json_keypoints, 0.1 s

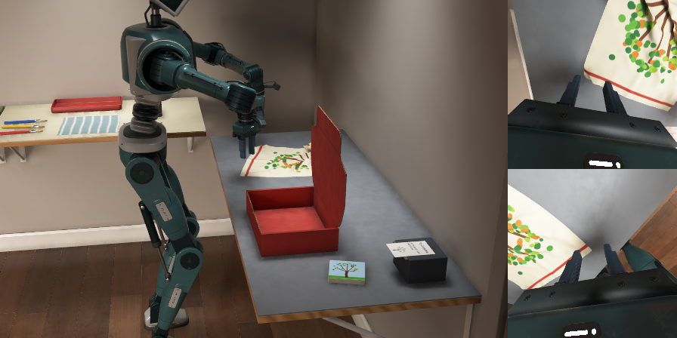R 331 -151 108, 1 1 -100, -71 -71 -1, 42. L 435 166 120, 18 1 -98, -17 -98 -4, 42. Base. Camera 35 -2467 996, 13 92 -38, 99 -14 -1
{"right": {"points": [330.5, -151.9, 228.2, 353.0, -129.0, 108.6, 309.6, -172.7, 107.9]}, "left": {"points": [413.2, 164.5, 237.6, 429.4, 135.4, 118.2, 440.3, 196.3, 120.9]}, "base": [0.0, 0.0, 0.000]}

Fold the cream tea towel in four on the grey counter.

{"right": {"points": [329.0, -151.6, 228.4, 350.6, -128.5, 108.5, 306.9, -172.1, 108.2]}, "left": {"points": [392.2, 160.1, 233.1, 411.0, 130.9, 114.2, 399.0, 191.7, 113.5]}, "base": [0.1, 0.2, 0.000]}
